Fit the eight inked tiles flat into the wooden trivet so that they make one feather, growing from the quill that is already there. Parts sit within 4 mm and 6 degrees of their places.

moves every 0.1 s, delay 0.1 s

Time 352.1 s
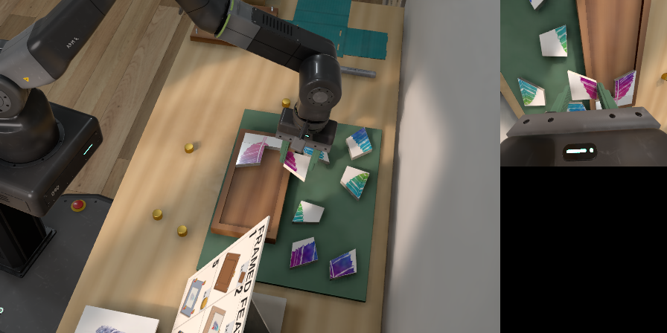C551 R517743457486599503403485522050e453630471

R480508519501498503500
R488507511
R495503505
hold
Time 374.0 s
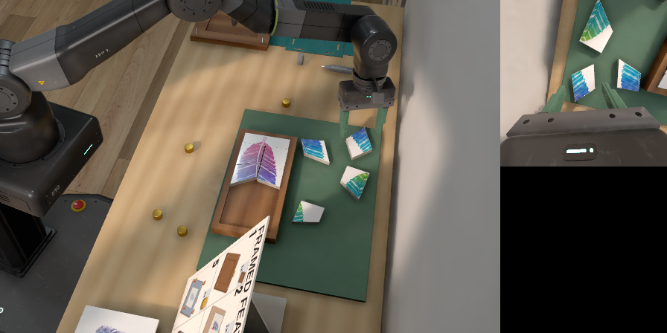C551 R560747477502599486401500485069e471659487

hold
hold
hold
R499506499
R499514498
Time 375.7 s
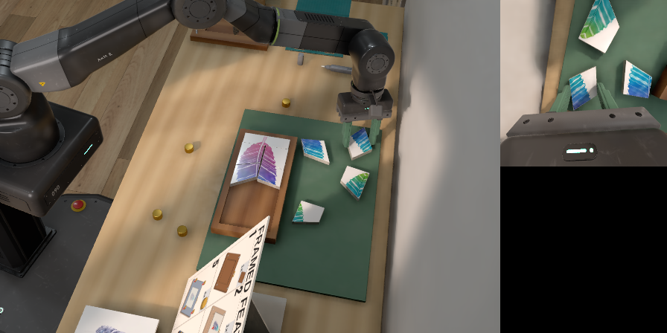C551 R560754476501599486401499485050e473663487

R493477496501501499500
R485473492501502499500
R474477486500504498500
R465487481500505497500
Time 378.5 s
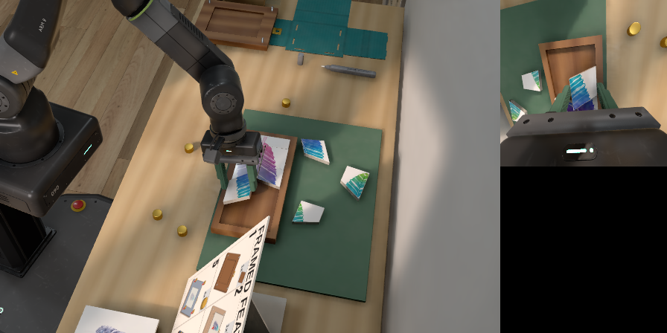C551 R494746437514598483403517519050e435615466

R500506500499500499500
R499505501
R498504501
R498503500500500501500
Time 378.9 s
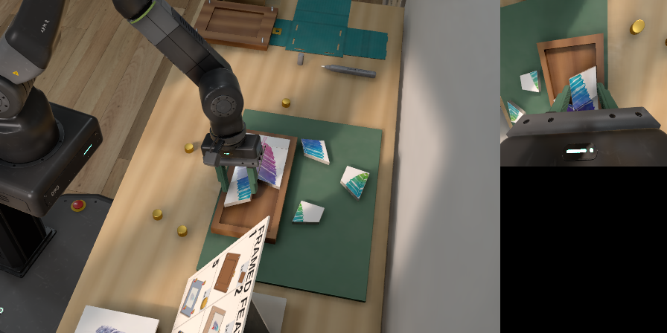C551 R494748437515597483404518519050e436616467

R499502500501500504500
R499502501502500507500
R499503501502500510500
R500504501503500512500
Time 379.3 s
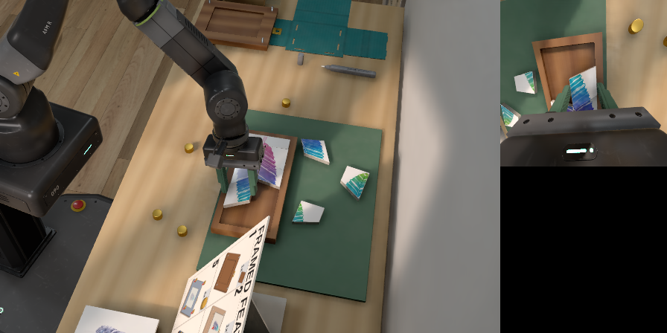C551 R494750437505599484402508519050e440618466

R499503502502500508500
R499500501
hold
hold
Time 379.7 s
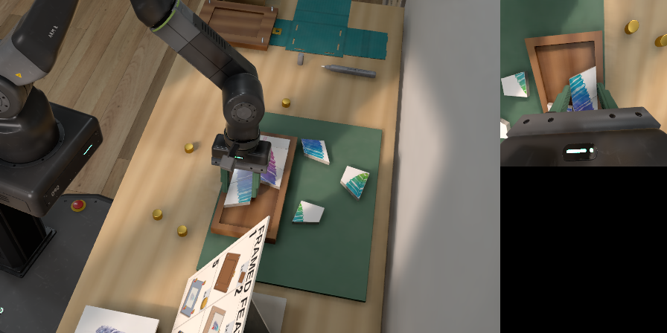C551 R494751438498599486402500519050e442620466

R499500500500500500510
R499500500500500500507
hold
hold
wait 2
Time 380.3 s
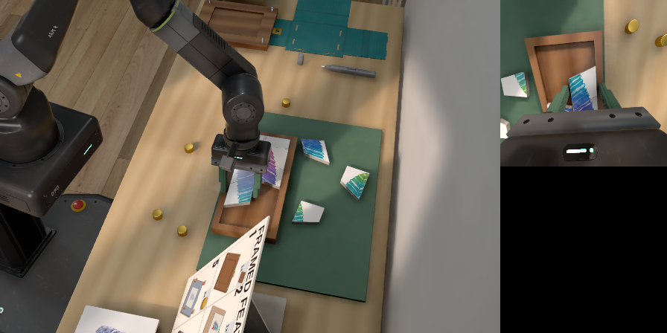C551 R494751438497599486402500519057e442620466

R499496500
R499491500
R502486502500499500500
R508483507501498500503
R517485514502496499500
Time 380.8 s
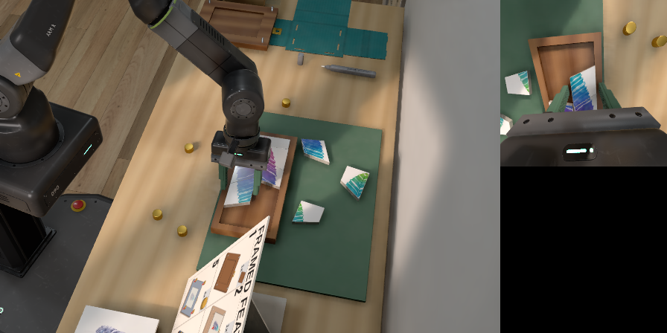C551 R495747439498599486402500518057e439618467

R526491521503494499500
R535496527503492500500
R542498533504491500500
R545499536505490499500
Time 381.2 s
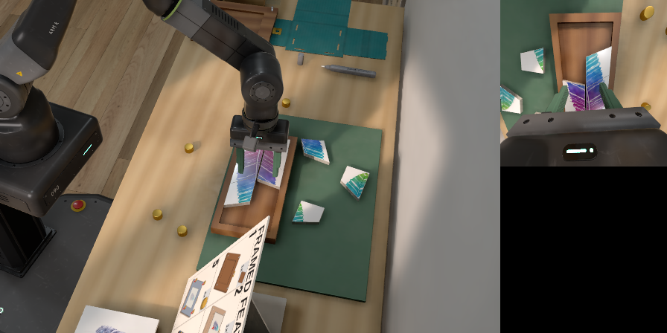C551 R508743449499600490400500508060e445622472

R546500536505490499500
R543501534505491500500
R537502530504492500500
R529504523503493499500
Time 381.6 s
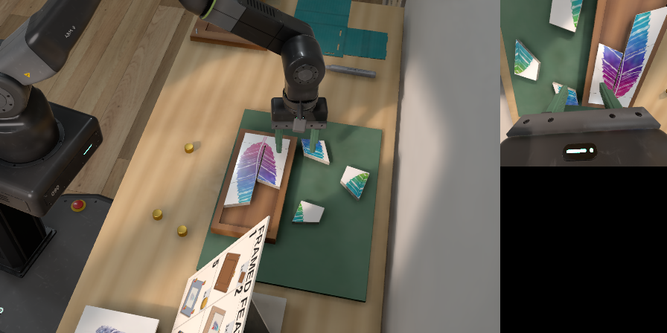C551 R527744465500600497400500494060e454632478

R520507516503495499500
R511506509
hold
hold
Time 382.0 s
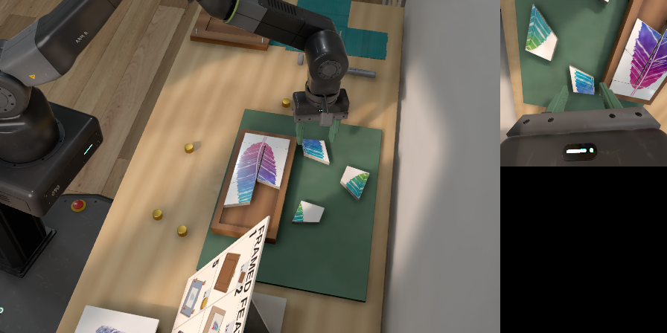C551 R535747471500600500401500488060e458637480

R498499499500500500500
hold
hold
R499504499
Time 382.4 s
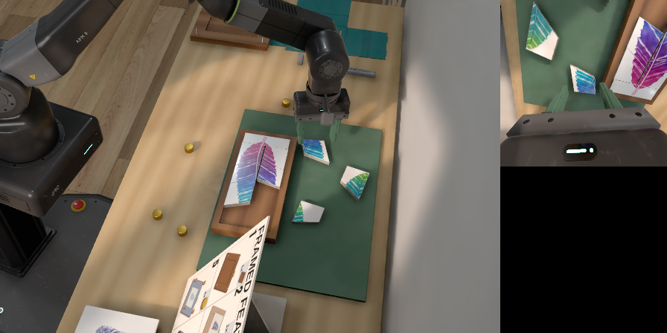C551 R535747471500600500401500488060e458637480

R500509498
R500510498
R499508499
R498509500
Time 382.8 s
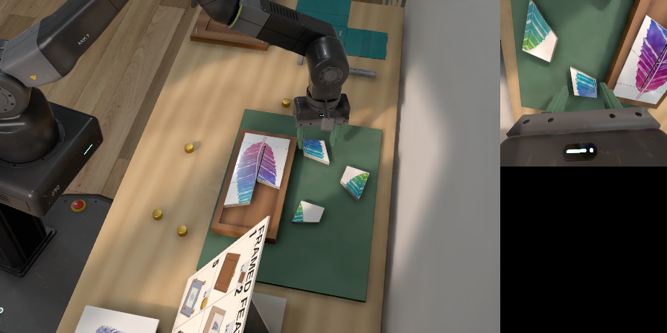C551 R535751471500600500401500488060e460639480

R498510500
R499509500
R499507500
hold
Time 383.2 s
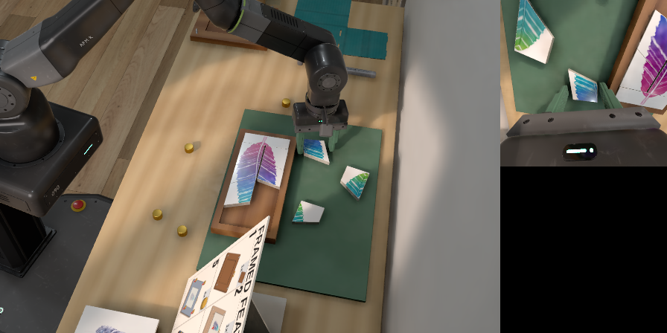C551 R535755471500600500401500488060e461641480

hold
R499498499500500500487
hold
hold
hold
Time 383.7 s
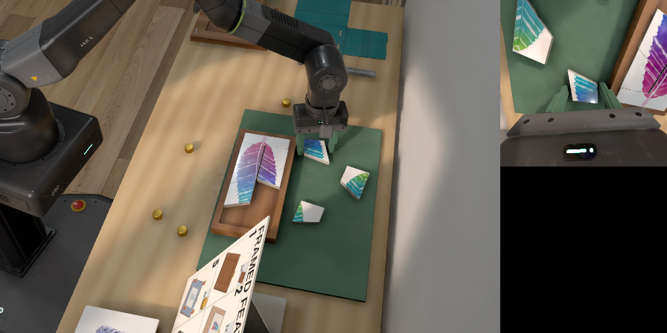C551 R535755471500600500401500488060e461641480

hold
R499499500500500500495
R499498500
R499493500
R498485499
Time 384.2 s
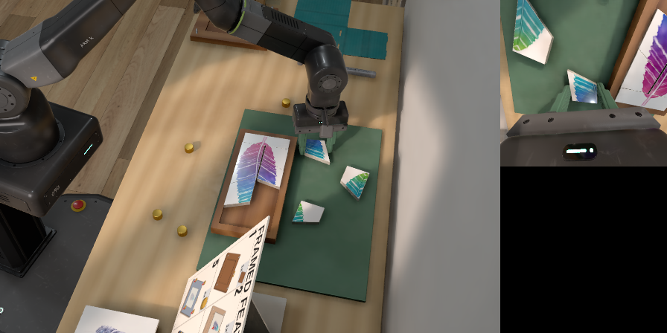C551 R535754471500600500401500488050e461641480

R495475494500501500500
R490471488500503501500
R483477480500505503500
R477487474500507504500
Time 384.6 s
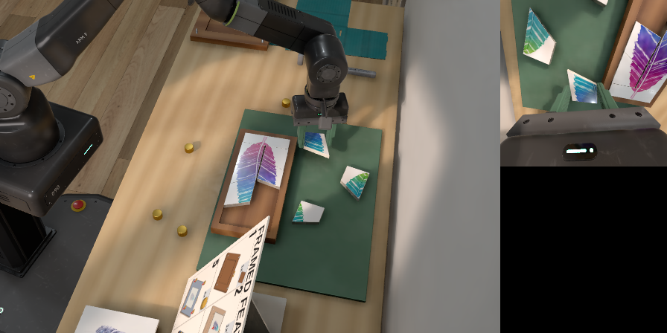C551 R533745467499600500400499491050e456634477

R472494467500508505500
R469496462500509506500
R466498460500510506500
R467500461500510505500
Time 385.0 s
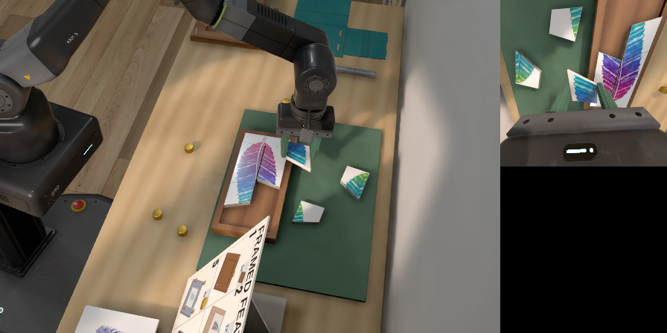C551 R520743452491600501401491504050e452629468

R470502466500509505500
R475504471501508505500
R482506479501506503500
R487508486500503502500
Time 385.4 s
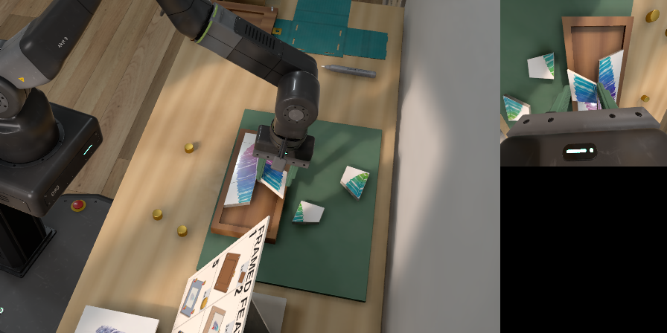C551 R508745437484599504403483518050e450628461

R493505494
hold
R499499500
hold
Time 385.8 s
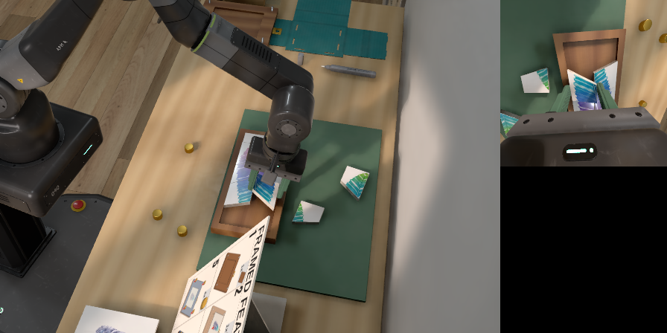C551 R507746435483598503403483519050e451629460

hold
R499501500500501500500
R499503500
R500505500
R500506500
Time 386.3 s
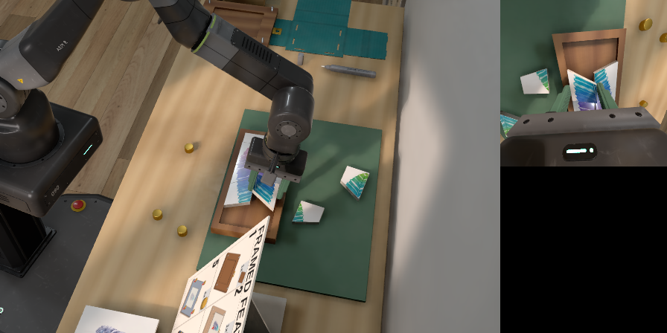C551 R507748435483598504403482519050e451629460

R499504500
R499502500
R500501500499500497500
R500502501499500495500
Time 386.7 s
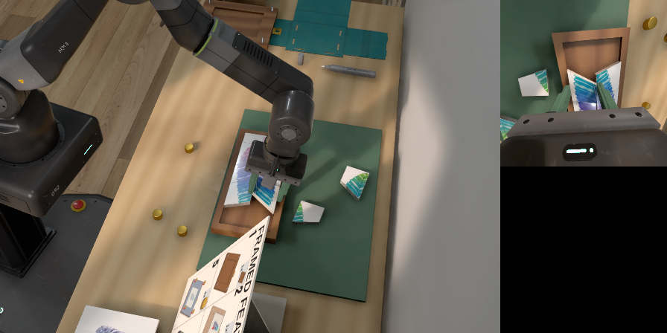C551 R507749435483599503403483519050e452630460

R499502502499500493500
R499502501499500493500
R499501501499500495500
hold
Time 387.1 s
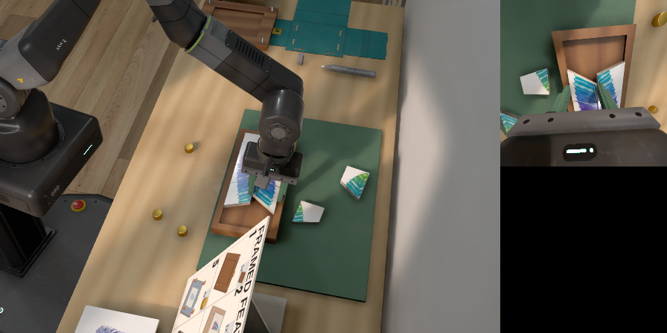C551 R507751436493600502402492520050e449627460

R500499500
hold
R499499500500500500510
R499499500500500500507
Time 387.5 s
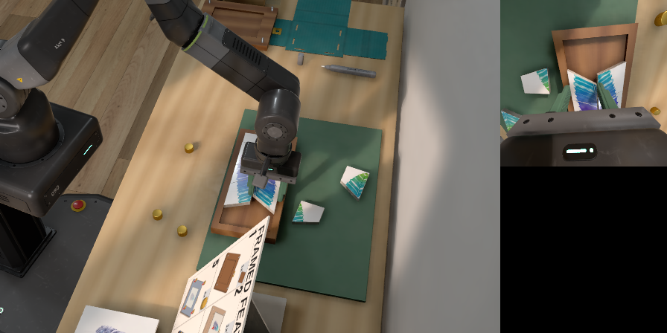C551 R507751436493600502402493519050e449627460

hold
hold
hold
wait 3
R499498500
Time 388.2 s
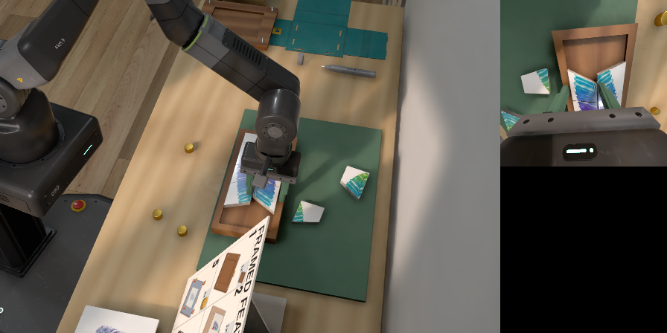C551 R507751436493600502402493519057e449627460

R499494500
R501488499500500500512
R509483496499502499500
R520482492499505498500
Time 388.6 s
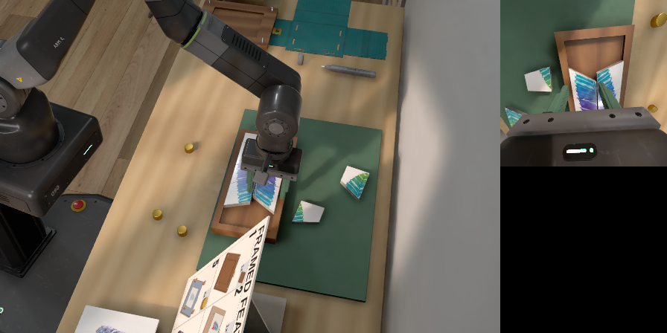C551 R509746435494600501402494521057e448626460

R536488486499508497500
R546497482499510496500
R540506484499509497500
R527510489499506497500
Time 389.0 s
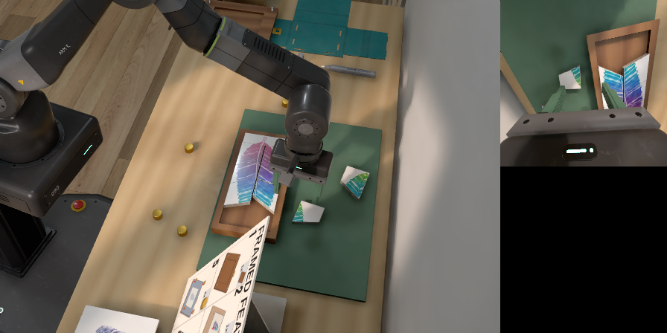C551 R526744429498600500406498533069e455634457

R512507495
R502502498500501499500
R499499500
hold
